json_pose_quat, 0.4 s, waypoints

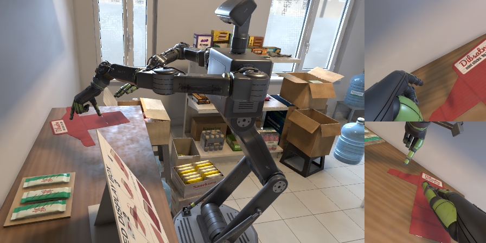R 433 -234 126, 7 15 -99, 99 12 9, 29, tips 61 101 75, 26 139 102, 5 150 106, -17 143 100, -39 121 88. L 659 -66 118, -1 0 -100, -96 -28 1, 72, tips 15 12 123, 16 -106 124, 6 -43 75, -10 -41 66, -21 -39 60. Base. Camera 500 1037 597, -22 -88 -42, -97 21 7
{"right": {"position": [0.433, -0.234, 0.126], "rotation": [0.021, -0.659, -0.747, -0.080], "gripper": 0.029, "thumb": [0.061, 0.101, 0.075], "index": [0.026, 0.139, 0.102], "middle": [0.005, 0.150, 0.106], "ring": [-0.017, 0.143, 0.100], "little": [-0.039, 0.121, 0.088]}, "left": {"position": [0.659, -0.066, 0.118], "rotation": [0.002, 0.799, -0.601, -0.004], "gripper": 0.072, "thumb": [0.015, 0.012, 0.123], "index": [0.016, -0.106, 0.124], "middle": [0.006, -0.043, 0.075], "ring": [-0.010, -0.041, 0.066], "little": [-0.021, -0.039, 0.060]}, "base": [0.000, 0.000, 0.000]}

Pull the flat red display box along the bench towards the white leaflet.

{"right": {"rotation": [0.019, -0.659, -0.748, -0.078], "gripper": 0.000, "thumb": [0.064, 0.096, 0.079], "index": [0.023, 0.082, 0.107], "middle": [0.004, 0.086, 0.112], "ring": [-0.014, 0.084, 0.108], "little": [-0.033, 0.075, 0.096]}, "left": {"position": [0.659, -0.065, 0.118], "little": [-0.021, -0.039, 0.059]}}
